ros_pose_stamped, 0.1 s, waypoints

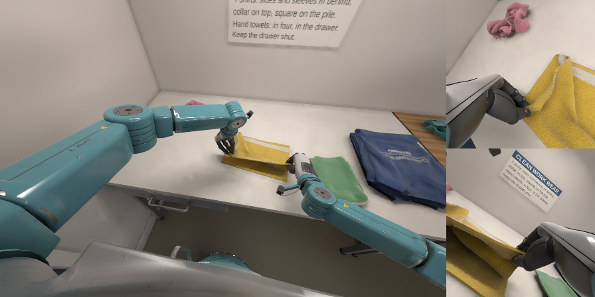R 520 -193 887, 55 9 -83, 83 -12 54, 0, tips 15 37 125, 21 47 125, 4 48 126. L 546 58 883, -10 -37 -92, -36 -85 38, 0, tips 16 -35 124, 22 -49 125, 5 -48 126. Base. Head 10 50. Camera 131 14 1396, 63 11 -77, 18 -98 0
right_pose: {position: {x: 0.5198, y: -0.1934, z: 0.8872}, orientation: {x: 0.706, y: 0.645, z: 0.246, w: 0.159}}
right_gripper: {position: 0.0000}
right_thumb: {thumb_x: 0.0150, thumb_y: 0.0371, thumb_z: 0.1247}
right_index: {index_x: 0.0212, index_y: 0.0471, index_z: 0.1246}
right_middle: {middle_x: 0.0045, middle_y: 0.0483, middle_z: 0.1261}
left_pose: {position: {x: 0.5463, y: 0.0577, z: 0.8830}, orientation: {x: 0.962, y: -0.189, z: -0.015, w: 0.197}}
left_gripper: {position: 0.0000}
left_thumb: {thumb_x: 0.0160, thumb_y: -0.0354, thumb_z: 0.1244}
left_index: {index_x: 0.0220, index_y: -0.0491, index_z: 0.1253}
left_middle: {middle_x: 0.0048, middle_y: -0.0477, middle_z: 0.1256}
base: {forward: 0.0000, left: 0.0000, turn_left: 0.000}
head: {pan: 0.176, tilt: 0.873}

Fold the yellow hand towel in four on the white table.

right_pose: {position: {x: 0.5296, y: -0.1916, z: 0.9072}, orientation: {x: 0.702, y: 0.643, z: 0.256, w: 0.169}}
right_thumb: {thumb_x: 0.0202, thumb_y: 0.0757, thumb_z: 0.1048}
right_index: {index_x: 0.0174, index_y: 0.0243, index_z: 0.1122}
right_middle: {middle_x: 0.0049, middle_y: 0.0343, middle_z: 0.1179}
left_pose: {position: {x: 0.5562, y: 0.0594, z: 0.9030}, orientation: {x: 0.961, y: -0.183, z: -0.018, w: 0.208}}
left_thumb: {thumb_x: 0.0205, thumb_y: -0.0728, thumb_z: 0.1057}
left_index: {index_x: 0.0179, index_y: -0.0235, index_z: 0.1114}
left_middle: {middle_x: 0.0053, middle_y: -0.0343, middle_z: 0.1180}
base: {forward: 0.0000, left: -0.0007, turn_left: 0.000}
